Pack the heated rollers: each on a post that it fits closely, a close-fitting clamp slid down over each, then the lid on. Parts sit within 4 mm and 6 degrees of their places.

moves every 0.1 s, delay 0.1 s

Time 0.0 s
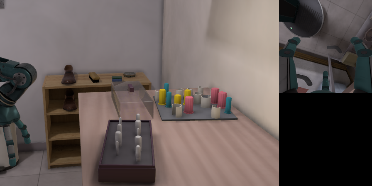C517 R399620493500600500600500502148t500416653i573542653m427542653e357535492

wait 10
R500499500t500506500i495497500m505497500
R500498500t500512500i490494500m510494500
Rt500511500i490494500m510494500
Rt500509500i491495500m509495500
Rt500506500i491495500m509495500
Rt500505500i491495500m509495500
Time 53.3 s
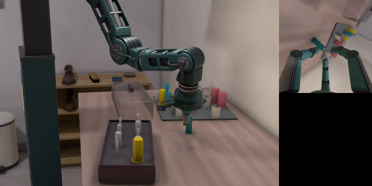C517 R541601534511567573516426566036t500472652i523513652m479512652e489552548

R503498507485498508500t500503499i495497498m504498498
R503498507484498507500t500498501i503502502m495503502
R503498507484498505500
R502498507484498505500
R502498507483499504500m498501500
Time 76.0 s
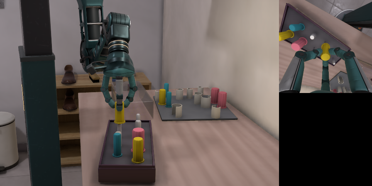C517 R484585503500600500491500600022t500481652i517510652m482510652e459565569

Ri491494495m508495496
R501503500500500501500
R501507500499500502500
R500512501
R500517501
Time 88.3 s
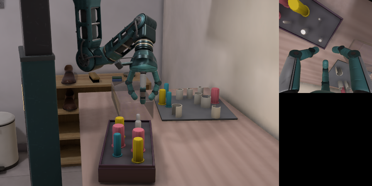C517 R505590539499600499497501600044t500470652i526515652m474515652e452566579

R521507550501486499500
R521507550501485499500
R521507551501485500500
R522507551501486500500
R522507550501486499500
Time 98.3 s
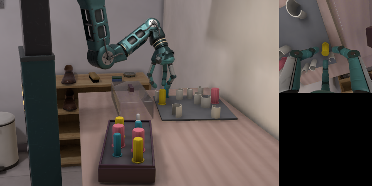C517 R524600613500600499429500570043t500470653i526515653m475515652e463565586

hold
hold
hold
R501507501500499500500t500503500i497498500m502499500
R502513501t500505500i495497500m504498500
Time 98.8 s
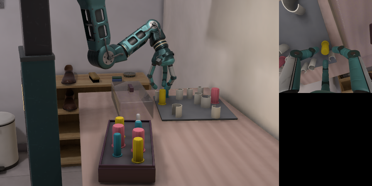C517 R524602613500600500428500570042t500471653i526515653m475515652e463565586

R501515500t500505500
R500513500t500505500i495497500m504498500
R499508500t500505500i495497500m504498500
R500502500500500499500t500505500i495497500m504498500
Rt500505500i495497500m504498500
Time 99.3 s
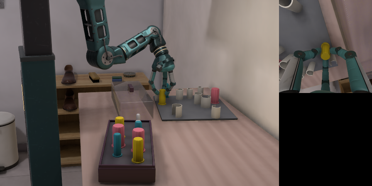C517 R524607613500600500428500570027t500479653i518511653m480511652e462565585

R500499500t500501500i499500500m504498501
R500493500m504498500
R500484499t500504498i494497497m503498498
R498471493t500509497i489493495m507496496
R495463484t500510496i487492494m508495495
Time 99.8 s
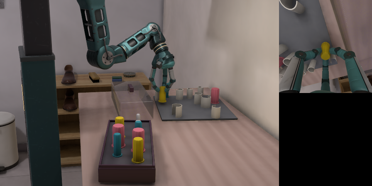C517 R524600612501600500428500570023t500480653i517510653m483510652e463565585

R490468469500503500500t500510496m509495495
R486477455499507501500t500510495i487492493m511494494
R484485448499509501500t500512495i486491493m512493494
R484491446500511500500i485491492m512493494
R484494446500513500500i485491492
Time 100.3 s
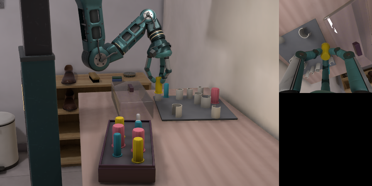C517 R517589589500600501438500578022t500481653i517510653m483510652e455566579

R484495446499513500500i485491492
R483496446499513500500
R483496446499512500500
R484495446499512500500
R484495445499512500500
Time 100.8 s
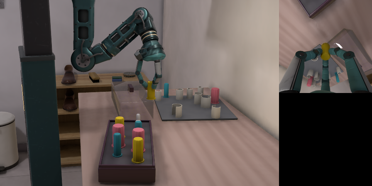C517 R509586560501600501458500591022t500481653i517510653m483510652e447565578

R484496445499511501500
R484496446499511501500
R485496448499511500500
R486497452499510500500
R490502464498506500500
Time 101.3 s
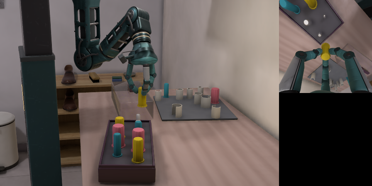C517 R501583532500600501477499597022t500481653i517510653m483510652e453566579

R494507478499503500500
R498505490499501500500
Rt500508496i490493495m508495496
R500500500i490493495
Ri490493495
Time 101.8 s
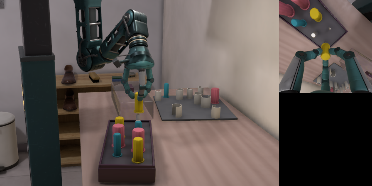C517 R499585526500600500479500598022t500481652i517510653m483510652e454566578

R500501500i490493495
R500503499499500501500
R499506499i490493495
R499512500500501501500i490493495
R500517500i490493495
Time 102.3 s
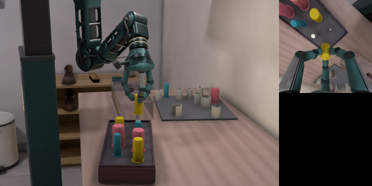C517 R499588526499600499479501598022t500481652i517510653m483510652e453566579

R500521500i490492495
R500522500i490492495
R500518500i490492495
R500512500i490492495
R500506500i490492495
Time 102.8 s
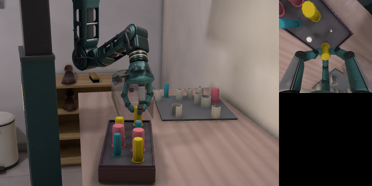C517 R499598526499600499480500598022t500481652i517510653m483510652e449565582

Ri490492495
Rt500510496i488491494m509494495
Rt500511496i487491493m511494495
Rt500509497i490493495m509495496
Rt500503499i496497499m503498499
R500500500t500499500i501500500m499500500
Rt500498500i501501500m499501500
R500499500t500498500i502501500m498501500
R500490501t500498500i502501500m498501500
R501480503t500495500i506503500m495503500
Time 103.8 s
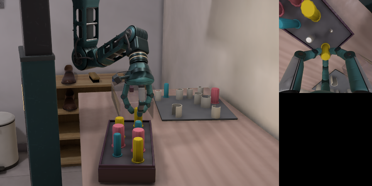C517 R499598526499600499480501598027t500478653i519511653m481511652e449565582

R505476516500498500500t500495499
R510479532500496500500t500496500
R513488545500494500500t500498500
R514498551501492500500
R515504552501491500500
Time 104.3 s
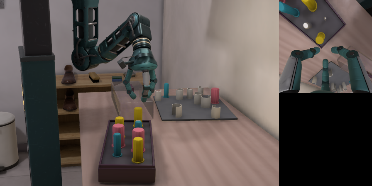C517 R503588541499600498473502596038t500473653i524514653m477513652e446565581

R515506553501491500500m500500501
R516506553501491500500
R516506552501491500500
R516506553501490500500
R516507553502490500500
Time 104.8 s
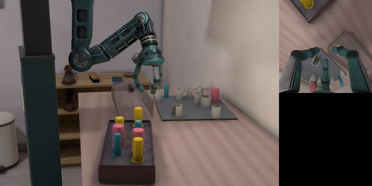C517 R511591569499600498457502590038t500473653i524514653m476514653e447565577

R516507553502489500500
R516506553501488500500
R516506553501488500500
R517506553501489500500
R517506553502491500500
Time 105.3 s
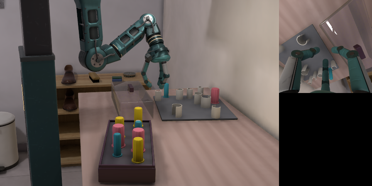C517 R519594598500600498439501579038t500473653i524514653m477514653e459565582

R516506553502492500500
R516506553501493500500
R515505552501494500500
R515505549501494500500
R514506544501494499500
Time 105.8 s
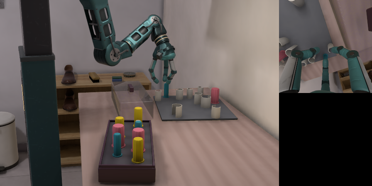C517 R527597626499600499429500570038t500473653i524514653m477514653e472562597

R509509532501496499500
R505510519501498500500
R502506507
R501502501
hold
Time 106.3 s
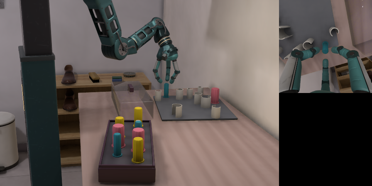C517 R530601639500600500425500566038t500473653i524514653m477514653e475559602

hold
R500506500t500503500i496498500m503498500
R500513500t500505500i494497500m505497500
R500515499t500505500m505497500
R499512499t500505500i494497500m505497500
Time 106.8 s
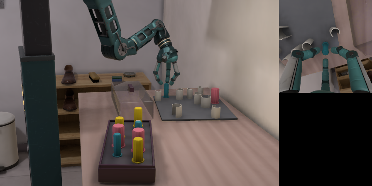C517 R530605638500600500425500567031t500476653i521512653m480512653e474560601

R500507500t500505500i494497500m505497500
Rt500505500i494497500m505497500
Rt500505500i494497499m505497499
R500499500t500505500i494496499m506497499
R500493499t500503498i495497497m505497497
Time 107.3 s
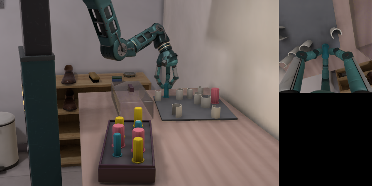C517 R530607638500600500425500567018t500482653i514508654m485509653e474560601

R500486496t500507496i490494494m510494495
R501479484500502499500t500511494i485491491m514492491
R502476469500505500500m514492492
R503479457500509500500
R503485450500511500500
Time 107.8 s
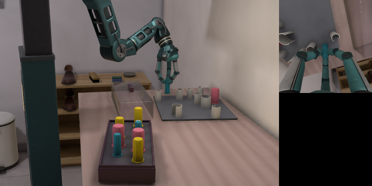C517 R531598629500600500429500570015t500483652i513508653m486508652e473561596

R501489447499511500500
R500490446499510500500
R499491446499509500500
R497491447499509500500
R495491447500509500500
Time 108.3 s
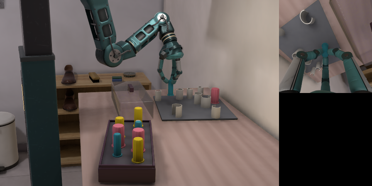C517 R532592600501600500444500583015t500483652i513508653m487508652e469564586

R492491447500510500500
R489491448499511500500
R485491449499511501500
R482490450499511500500
R479490451499511500500
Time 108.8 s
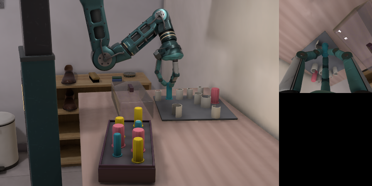C517 R526587572500600501461499592015t500483652i513508653m487508652e464565579

R475490453499512500500
R472491454499513501500
R470491456499513501500
R468491458499514500500
R466491460499515500500
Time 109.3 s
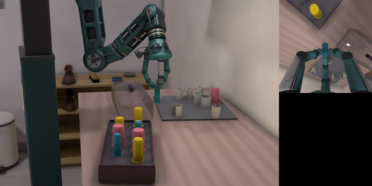C517 R512582547500600501483499599015t500483652i513508653m487508652e459565577

R465492461499515501500
R467494465499516501500
R470496469499517501500
R473499473499517501500
R476502476499517500500
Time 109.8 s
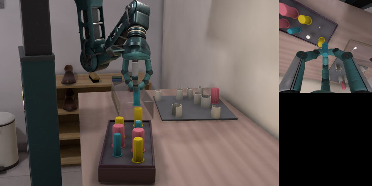C517 R494578527500600500513500599015t500483652i513508653m487508652e458565574

R479507480499517500500t500511494i487491492m512491493
R483511484500516501500i487491492m512491493
R488514489500514501500i487491492m512491493
R493514494499510500500t500511495i487491492m512491493
R497510498499505500500i487491492m512491493
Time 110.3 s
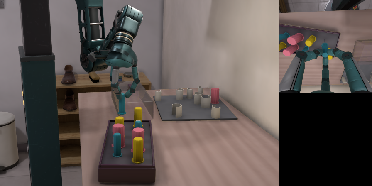C517 R485584518500600500541499591015t500483652i513508653m486508652e457565575

Ri487491492m512491493
Ri487491492m512491493
Ri487491493m512491493
Ri487491493m512491493
R500502500502501498500i487491492m512491493
R500506501503501496500i487491492m512491493
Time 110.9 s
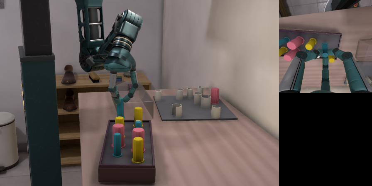C517 R485585518501600500543500590015t500483652i513508653m486508652e456565575

R500512501i487491492m512491493
R500517500i487491493m512491493
R500519500i487491493m512491493
R501520500i487491493m512491493
R501517500i487490492m512491493
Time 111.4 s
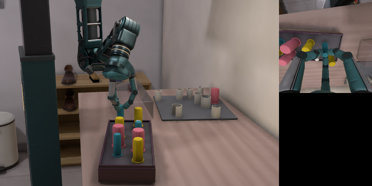C517 R484593518504600502544496590015t500483652i513508653m486508652e453566579

R500512500i487490492m512491493
R500506500i487490492m512491493
Ri488491493m512491493
Ri488491493m512491493
Ri488491493m512491493
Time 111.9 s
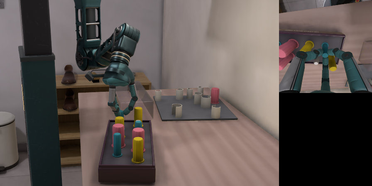C517 R485596518504600502544497590015t500483652i513508652m487508652e453565580

R500506501t500513494i485489491m514489491
R500507501t500516492i481487488m519487488
R500509500t500517491i480486487m519486487
Ri480486488m519486488
Rt500516493i478488487m521488487
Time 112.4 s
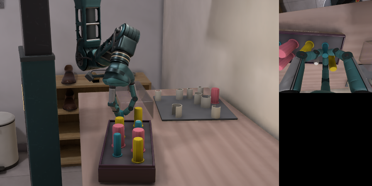C517 R485597518504600501544497590014t500484651i513507652m487508652e452565580

hold
Rt500516492
Rt500512495i483490491m516491491
Rt500504498i494497497m506497497
R501507501t500499500i501500500m499500500
Rt500499500
R500504500t500499500i501501500m499501500
R500492500t500498500i502501500m498501500
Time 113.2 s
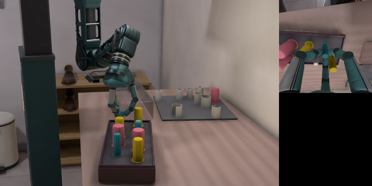C517 R485598518504600502544496590018t500482652i515508652m485508652e452566580

R502480503t500494500i506503500m494503500
R512475513500497500500t500487500i512507500m489506500
R523477523500494500500t500488500i512507500m488507500
R532486532500490501500m491505501
R537497537500486501500
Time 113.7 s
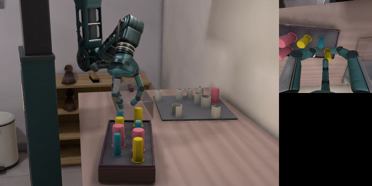C517 R491588525504600502538497592044t500469652i526515652m475515652e455566577

R538503539501483500500t500499501
R537505538501481500500
R537505537501481500500
R538505537500482500500
R539505538500484500500
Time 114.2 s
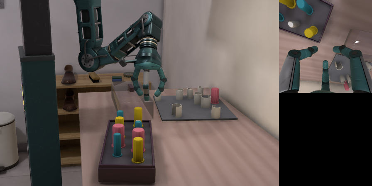C517 R511589546501600502507498600049t500467653i528516652m472516653e458565577

R539505539501485500500
R539505540501487500500
R540505539500489499500
R540505539500490499500
R540505539501491500500
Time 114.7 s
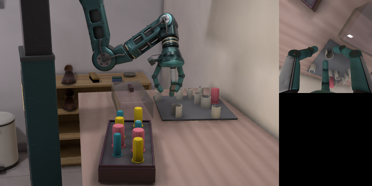C517 R532592568500600501482499598049t500467653i528516652m472516653e472564580

R539505539501491500500
R539505539500489500500
R539505539500487499500
R539505539500486499500
R539505539500486499500
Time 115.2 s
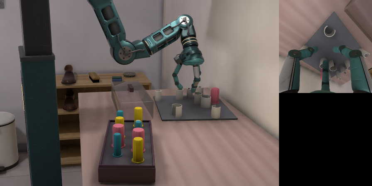C517 R553595589499600501462499593049t500467653i528516652m472516653e488558589

R539505539500486500500
R539504539500486500500
R539504539500486499500
R536505537500487499500
R533506533500488499500
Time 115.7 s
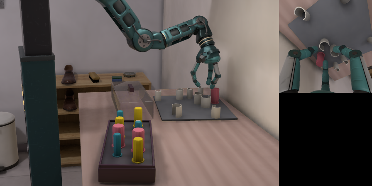C517 R573597611499600500439499579049t500467653i528516652m472516653e504545600

R524508523500492499500
R514509513
R506506505
R502502501501500499500
hold
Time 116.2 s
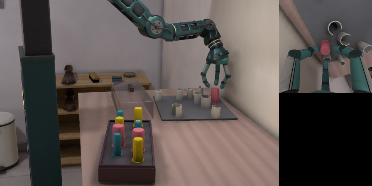C517 R582601620499600499432500573049t500467653i528516652m472516653e511538605

hold
hold
hold
R501507499t500506500i497498501m505497500
R501514499
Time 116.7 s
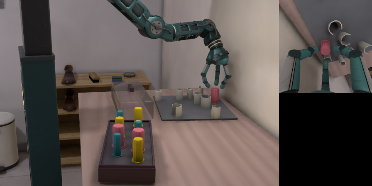C517 R582602620499600500432500573047t500468653i528516652m472516653e511538605

R501516500t500506500i496498501m505497500
R500513500t500506500i495497500m505497500
R500507500t500506500i495497500m505497500
Rt500506500i494497500m505497500
R500500500t500506500i495497500m505497500
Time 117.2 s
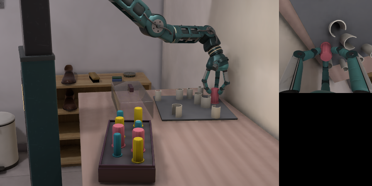C517 R582607620499600500432500573031t500477653i522513653m479512653e512537605

R500499500t500503498i496498498m504498498
R500493500t500507496i491495495m509495495
R500484500t500511494i486492492m514492492
R498471498t500512495i485492493m515491493
R494461493500501500500m514492493
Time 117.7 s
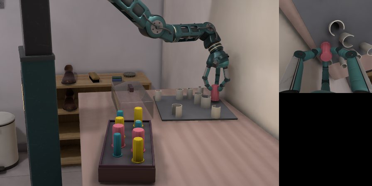C517 R582600620500600500432500573028t500479652i521512652m481511652e510539605

R484464480500504500500
R474472467500508500500
R468482459500512500500
R466489456500514501500
R466494456500514501500
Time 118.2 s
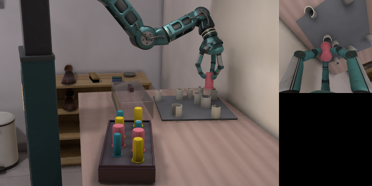C517 R569587602501600500445500583028t500479652i521512652m481511652e500550595

R466496456499514501500
R465497456499513501500
R465497455499512501500
R465496455500510501500
R466496455500507501500
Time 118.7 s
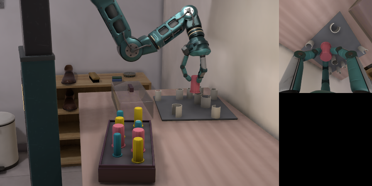C517 R551584578500600501465500594028t500479652i521512652m481511652e487559584

R466496456499505501500
R466496456499505500500
R466496456499506500500
R466496457499508501500
R466496457500510501500
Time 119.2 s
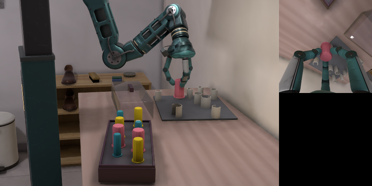C517 R532582554500600500476500597028t500479652i521512652m481511652e475563576

R466496456500512501500
R467496456499514501500
R467496457499515500500
R468496459499517500500
R468497460499518501500
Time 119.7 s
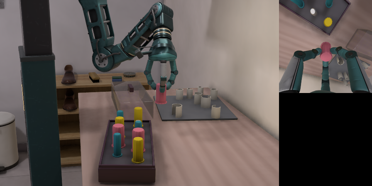C517 R515580531501600501503499600028t500479652i521512652m481511652e469564571

R471498462499518501500
R473500464499517501500
R477504469499517500500
R482509476500517500500
R488513484500514501500
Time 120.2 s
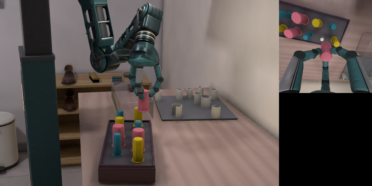C517 R501581513501600501535499594028t500479652i521512652m481511652e468563565

R493514491499509501500
R497510497499505500500
hold
hold
hold
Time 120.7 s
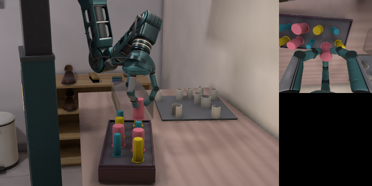C517 R499585510500600500543500590028t500479652i521512652m481511652e467564565

R500502499
R500506499500499500500
R500512499
R500517500
R500520500
R500522500
